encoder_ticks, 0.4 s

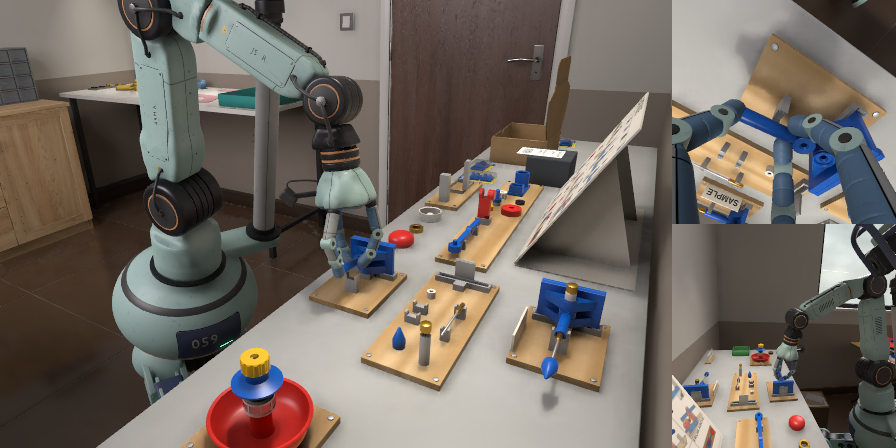R joints -28 -9 117 -15 51 -81, 381 152 844, 19 0 -98, -43 90 -8, 32, tips 0 -45 147, 11 6 148, -12 6 147. Torso joints 23. Base. Camera 963 -249 1202, -78 50 -39, 55 84 -2
1726,1949,3377,1879,2624,1132,32,0,-45,147,11,6,148,-12,6,147,23,0,0,2048

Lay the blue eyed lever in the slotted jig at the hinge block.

1725,1959,3368,1876,2636,1133,17,0,-41,146,-2,2,141,2,2,140,23,0,0,2048
